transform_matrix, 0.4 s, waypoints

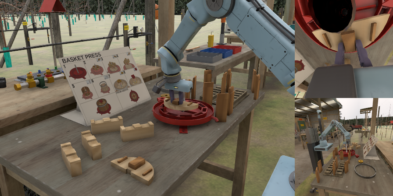R 609 -208 899, 1 -18 -98, -100 -6 0, 27. Base. Camera 93 671 1256, 56 -76 -32, -81 -59 -1
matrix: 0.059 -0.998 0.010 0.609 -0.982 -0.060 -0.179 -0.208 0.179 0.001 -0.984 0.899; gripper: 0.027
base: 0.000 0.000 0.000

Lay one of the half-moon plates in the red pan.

matrix: -0.002 -1.000 0.000 0.615 -0.984 0.002 -0.178 -0.216 0.178 0.000 -0.984 0.888; gripper: 0.001
